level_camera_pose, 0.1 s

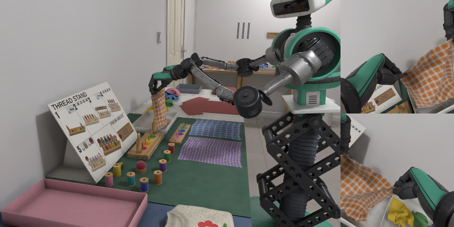R -30 289 1477, -42 91 -5, -91 -41 7, 0, tips 14 39 125, 19 50 125, 4 47 125, -13 47 122, -27 48 110. L -71 288 1283, -37 90 22, 86 42 -30, 0, tips 14 -43 124, 20 -52 126, 4 -46 125, -13 -47 122, -28 -49 109. Base. Camera 496, 0 30 95, 100 -1 0
R493572619458591495409459507000t500500500i500500500m500500500r500500500l500500500 L482572571463590522586542470000t500500500i500500500m500500500r500500500l500500500 B500500500

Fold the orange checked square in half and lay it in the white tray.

R488576620457590495410457508000t503519493i501489495m500496498 L478576572462590522585543470000t503483493i499512496m501504498l500499500
